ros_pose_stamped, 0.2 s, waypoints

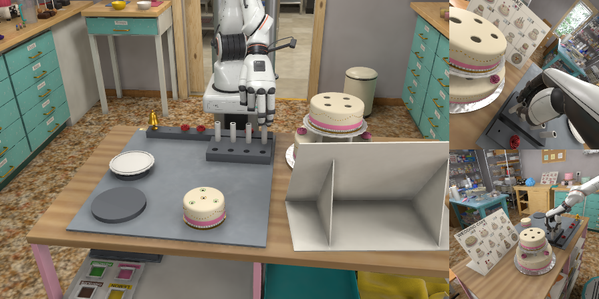R 570 155 122, 0 0 -100, 100 9 0, 8, tips 22 52 176, 34 82 177, 9 80 177, -14 59 81, -31 58 74. Base. Camera 1763 181 694, -86 -11 -50, -12 99 -2
pose: {position: {x: 0.5696, y: 0.1553, z: 0.1223}, orientation: {x: 0.676, y: 0.737, z: 0.000, w: 0.001}}
gripper: {position: 0.0076}
thumb: {thumb_x: 0.0223, thumb_y: 0.0520, thumb_z: 0.1762}
index: {index_x: 0.0339, index_y: 0.0819, index_z: 0.1774}
middle: {middle_x: 0.0092, middle_y: 0.0799, middle_z: 0.1774}
ring: {ring_x: -0.0143, ring_y: 0.0585, ring_z: 0.0815}
little: {little_x: -0.0306, little_y: 0.0583, little_z: 0.0739}
base: {forward: 0.0000, left: 0.0000, turn_left: 0.000}

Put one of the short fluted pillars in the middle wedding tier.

pose: {position: {x: 0.5703, y: 0.1561, z: 0.1668}, orientation: {x: 0.676, y: 0.737, z: -0.001, w: 0.001}}
gripper: {position: 0.0000}
thumb: {thumb_x: 0.0221, thumb_y: 0.0585, thumb_z: 0.1746}
index: {index_x: 0.0326, index_y: 0.0785, index_z: 0.1762}
middle: {middle_x: 0.0091, middle_y: 0.0764, middle_z: 0.1760}
ring: {ring_x: -0.0142, ring_y: 0.0604, ring_z: 0.0799}
little: {little_x: -0.0302, little_y: 0.0588, little_z: 0.0735}
base: {forward: -0.0001, left: 0.0000, turn_left: 0.000}
